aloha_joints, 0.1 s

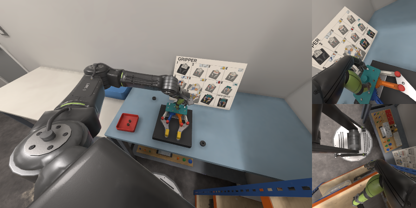R joints -63 8 -1 140 0 -80 -43, 1 -251 756, -43 -49 -76, 48 59 -65, 96, tips 15 -12 123, 21 106 124, 4 106 125, -13 107 122, -28 104 102. L joints 78 48 -88 114 50 -63 57, 493 133 957, 0 -1 -100, -95 31 -1, 42, tips 15 -19 124, 24 -75 125, 7 -75 126, -10 -41 65, -22 -39 59. Torso joints 458. Base. Head 33 49. Camera 85 44 1424, 55 36 -76, 55 -84 0
[1.368, 0.834, -1.543, 1.993, 0.866, -1.107, 0.992, 0.43, 0.015, -0.019, 0.124, 0.024, -0.075, 0.125, 0.007, -0.075, 0.126, -0.010, -0.041, 0.065, -0.022, -0.039, 0.059, -1.106, 0.133, -0.025, 2.451, 0.008, -1.402, -0.747, 1.00, 0.015, -0.012, 0.123, 0.021, 0.106, 0.124, 0.004, 0.106, 0.125, -0.013, 0.107, 0.122, -0.028, 0.104, 0.102, 0.458, 0.000, 0.000, 0.000, 0.578, 0.857]

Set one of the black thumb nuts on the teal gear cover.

[1.391, 0.761, -1.563, 2.042, 0.856, -1.143, 1.035, 0.46, 0.015, -0.017, 0.124, 0.024, -0.077, 0.125, 0.007, -0.077, 0.125, -0.010, -0.040, 0.066, -0.021, -0.040, 0.059, -1.106, 0.134, -0.024, 2.451, 0.009, -1.402, -0.747, 1.00, 0.015, -0.012, 0.123, 0.021, 0.106, 0.124, 0.004, 0.106, 0.125, -0.013, 0.107, 0.122, -0.028, 0.104, 0.102, 0.458, 0.000, 0.000, 0.000, 0.577, 0.856]
